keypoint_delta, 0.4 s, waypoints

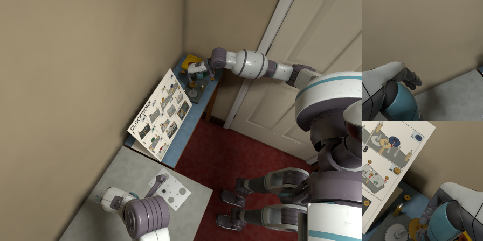R 96 997 824, -1 100 -1, -92 0 40, 1, tips 21 43 153, 24 73 154, 9 55 79. L -176 748 84, 0 100 0, 96 0 -28, 119, tips 21 14 152, 30 -130 154, 6 -130 154. Base. Camera 1897, 2 88 48, 100 -2 0

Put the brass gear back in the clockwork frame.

R499519501498500500506500497t503509497i502491498m500500500 L500500500t500500500i500500500m500500500 B500500500
